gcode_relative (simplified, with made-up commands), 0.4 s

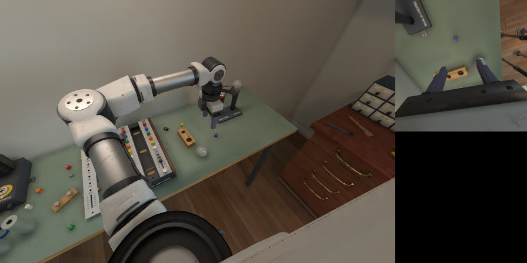R 672 -249 946, 1 -1 -100, -100 -4 -1, 68. Camera 243 -28 1418, 61 -24 -75, -36 -93 0

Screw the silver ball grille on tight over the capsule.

G91 G1 X-47.7 Y45.1 Z-51.3 A0.2 B0.2 C30.8 S68.5
